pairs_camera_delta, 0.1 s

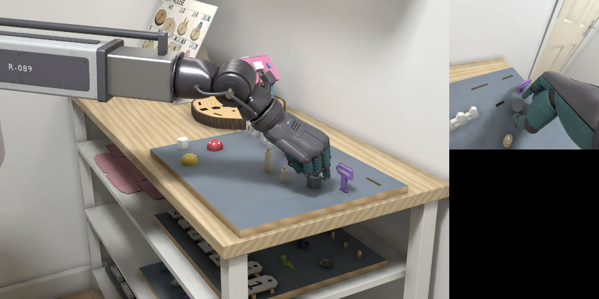R 165 38 1144, 23 72 65, 86 16 -48, 20, tips 15 20 122, 15 74 123, 6 36 87, -8 31 78, -18 33 70. Base. Camera 505, -3 -93 -36

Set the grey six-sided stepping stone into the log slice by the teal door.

position x=+3 y=+7 z=+7 rotation rx=+0.0 ry=-0.4 rz=-0.2 grip=-4 thumb thumb_x=+0 thumb_y=+4 thumb_z=+0 index index_x=+0 index_y=-2 index_z=+0 middle middle_x=-1 middle_y=+0 middle_z=+0 ring ring_x=-1 ring_y=+0 ring_z=+0 little little_x=+0 little_y=+0 little_z=+0 | base forward=+0 left=+0 turn_left=+0.0
